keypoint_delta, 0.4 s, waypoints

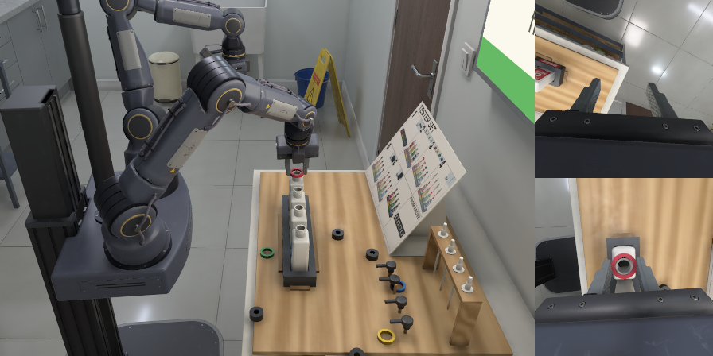R 80 738 1209, 2 95 31, 100 -4 4, 36. L -101 613 1445, 0 100 0, -31 0 95, 67. Base. Camera 907, 0 53 85, 100 0 0

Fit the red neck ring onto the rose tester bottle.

R501511500511499500488500499 L500500500 B500500500
